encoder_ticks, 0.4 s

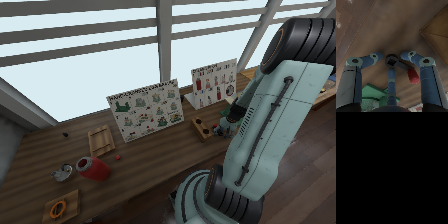R joints 52 27 129 9 22 -71, 222 -297 15, -1 1 -100, 98 19 -1, 48, tips 0 -32 147, 28 16 147, -27 15 147. Torso joints 318. Base. Head -25 50. Camera 38 177 666, 58 -27 -76, -42 -91 0
2643,2350,3520,2148,2300,1238,48,0,-32,147,28,16,147,-27,15,147,318,0,0,2048,1763,2616

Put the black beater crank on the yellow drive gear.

2643,2352,3521,2149,2297,1236,28,0,-20,147,17,10,147,-17,10,146,318,0,0,2048,1764,2617
